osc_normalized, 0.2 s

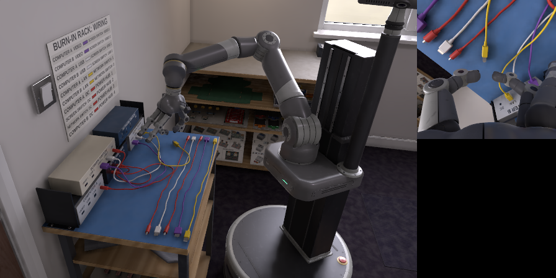R 479 -302 47, 10 3 -99, 95 30 10, 22, tips 0 -24 158, 30 125 157, 0 21 160, -30 125 156. Base. Camera 811 856 756, -34 -78 -52, -92 38 3

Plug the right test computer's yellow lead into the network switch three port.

[-0.020, 0.052, -0.045, 0.014, -0.001, -0.014, 0.70, 0.000, 0.000, 0.000, 0.000, 0.000, 0.000, 0.000, 0.000, 0.000, 0.000, 0.000, 0.000, 0.000, 0.000, 0.000]
